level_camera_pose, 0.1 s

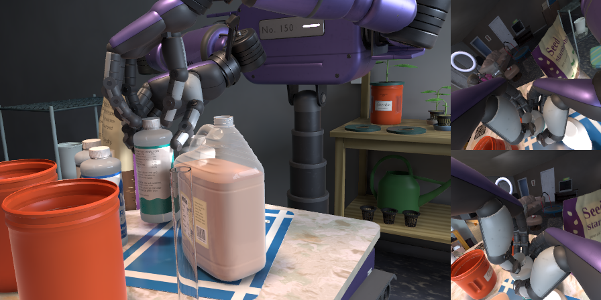R -156 159 882, -20 68 -71, -96 0 27, 72, tips 26 33 218, 36 132 219, 7 131 219, -22 125 213, -48 129 191. L -157 106 875, 0 100 0, 98 0 -21, 31, tips 26 -54 217, 37 -111 220, 7 -111 219, -21 -105 213, -48 -109 191. Camera 386, -1 21 98, 100 4 0
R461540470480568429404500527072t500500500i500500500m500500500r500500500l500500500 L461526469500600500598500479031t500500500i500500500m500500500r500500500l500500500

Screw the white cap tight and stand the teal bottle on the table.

R461539471480568429404500527057t504535492i500479496m500488497 L461527469501600500592500461016t503467489i498521493m501510496
